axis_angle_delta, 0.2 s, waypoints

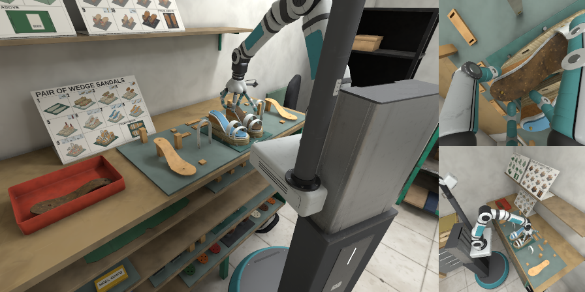R 603 62 123, 16 2 -99, -44 90 -5, 66, tips 0 -41 147, 113 -36 129, 25 33 147, -24 33 146, -113 -36 129. Base. Camera -402 577 543, 79 -35 -51, -39 -92 2

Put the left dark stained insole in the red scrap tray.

position: 0.0 0.0 0.0; gripper: 5.9; thumb: 0.0 0.5 0.0; index: 0.0 0.0 0.0; middle: -0.3 -0.4 0.0; ring: 0.2 -0.3 0.0; little: 0.0 -0.1 0.0
base: 0.0 0.0 0.0
